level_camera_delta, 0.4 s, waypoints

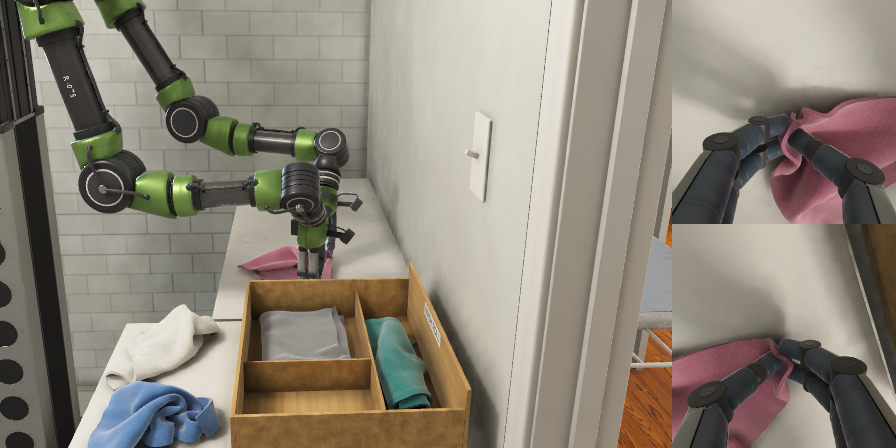R -37 568 1291, 1 100 3, -31 3 -95, 0, tips 0 -10 145, 12 4 147, -12 5 147. L -20 567 1469, 0 100 -3, -23 -3 -97, 0, tips 0 11 144, 12 -3 146, -12 -3 146. Base. Camera 602, 0 32 95, 100 -1 0

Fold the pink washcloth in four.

R501427505500502500500t500532480i500475485m500474485 L503427506500489500500t500470482i500525485m500524486 B500500500
